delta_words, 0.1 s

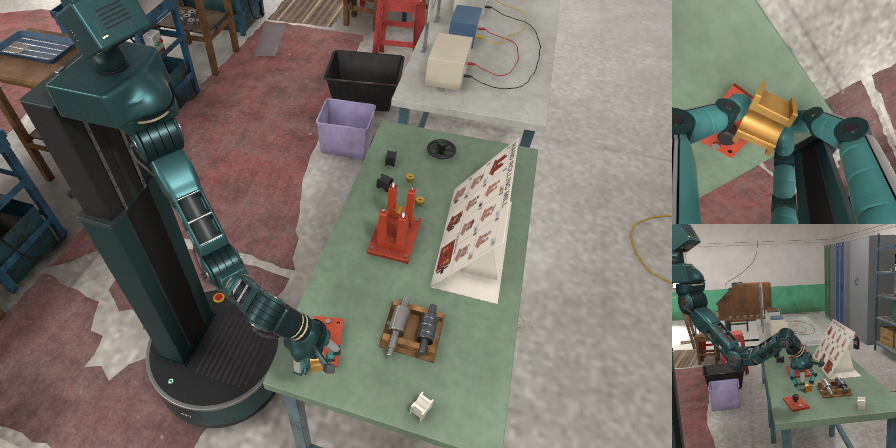R -88 1097 538, 0 100 -1, -100 0 -7, 22, tips 0 -40 152, 8 5 149, -8 5 151. Base. Camera 1233, -2 75 66, 100 2 0

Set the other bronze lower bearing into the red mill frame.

R right 23 up 19 away 44 ccw 7 close 15t500518494i500491497m505488494 B500500500
